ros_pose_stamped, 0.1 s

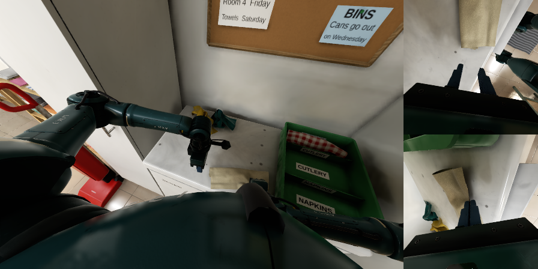R 353 -94 27, 59 9 -80, -79 -14 -60, 1. L 366 112 75, -1 -1 -100, -100 -7 1, 35. Base. Camera 103 24 581, 62 20 -75, 31 -95 0
right_pose: {position: {x: 0.3535, y: -0.0937, z: 0.0270}, orientation: {x: -0.726, y: 0.611, z: -0.208, w: 0.238}}
right_gripper: {position: 0.0015}
left_pose: {position: {x: 0.3664, y: 0.1123, z: 0.0752}, orientation: {x: 0.733, y: -0.680, z: -0.002, w: 0.008}}
left_gripper: {position: 0.0354}
base: {forward: 0.0000, left: 0.0000, turn_left: 0.000}

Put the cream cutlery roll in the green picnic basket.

right_pose: {position: {x: 0.3545, y: -0.0935, z: 0.0290}, orientation: {x: -0.725, y: 0.612, z: -0.205, w: 0.240}}
right_gripper: {position: 0.0155}
left_pose: {position: {x: 0.3666, y: 0.1126, z: 0.0753}, orientation: {x: 0.733, y: -0.680, z: -0.001, w: 0.008}}
base: {forward: 0.0001, left: -0.0001, turn_left: 0.000}
